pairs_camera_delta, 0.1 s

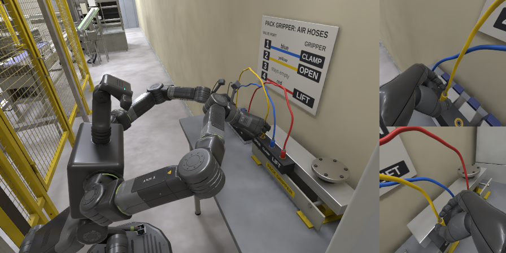R 284 4 850, 62 27 74, 65 36 -67, 6, tips 15 32 124, 16 63 125, 7 45 63, -10 43 56, -22 42 50. L 234 -94 1136, 77 60 23, -17 54 -83, 11, tips 15 -28 124, 15 -65 125, 6 -43 73, -10 -41 65, -21 -40 59. Base. Camera 1498, -7 -84 -53

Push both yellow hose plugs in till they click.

R: position x=+0 y=-4 z=-3 rotation rx=-0.2 ry=-0.2 rz=+0.1 grip=+1 thumb thumb_x=+0 thumb_y=-2 thumb_z=+0 index index_x=-1 index_y=+0 index_z=+0 middle middle_x=+0 middle_y=-1 middle_z=+5 ring ring_x=+0 ring_y=-2 ring_z=+4 little little_x=+0 little_y=-2 little_z=+3 | L: position x=+1 y=-4 z=-3 rotation rx=-0.3 ry=+0.3 rz=-0.5 grip=-1 index index_x=+0 index_y=+0 index_z=+0 middle middle_x=+0 middle_y=+0 middle_z=+0 ring ring_x=+0 ring_y=+1 ring_z=+1 little little_x=+0 little_y=+1 little_z=+1 | base forward=+0 left=+0 turn_left=+0.0
